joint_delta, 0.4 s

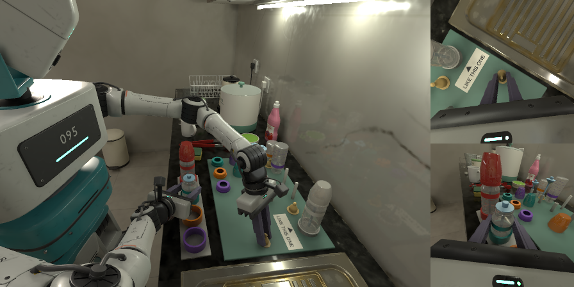R joints 85 9 -125 110 -31 -29 -64, 351 208 57, 21 91 -37, 98 -22 0, 55. L joints 81 21 -90 72 -102 68 17, 606 64 28, 24 -17 -96, -59 -81 0, 22. Torso joints 384. Base. Camera 498 -359 589, -9 86 -51, 99 12 3

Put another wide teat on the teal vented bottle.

R501499499500502500500490 L524575518608535531431498 B500500500
